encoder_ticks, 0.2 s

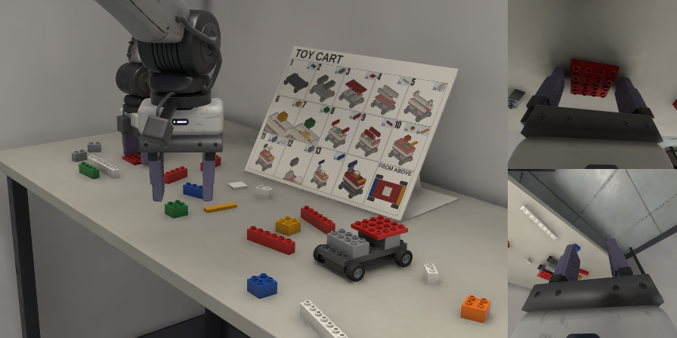R joints 20 76 -93 133 20 -58 -25, 135 -335 207, 0 0 -100, -97 -26 0, 48. L joints -47 49 -56 75 -58 -23 -10, -223 423 16, 0 0 -100, 73 -68 0, 84. Torso joints 589. Base. Camera 404 -1137 488, -21 93 -29, 97 22 0
2278,2917,986,3566,2276,1384,1765,48,1510,2610,1409,2900,1390,1792,1935,84,589,0,0,2048

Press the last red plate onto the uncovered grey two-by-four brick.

2278,2917,986,3566,2276,1384,1765,48,1512,2607,1411,2894,1386,1794,1938,84,589,0,0,2048
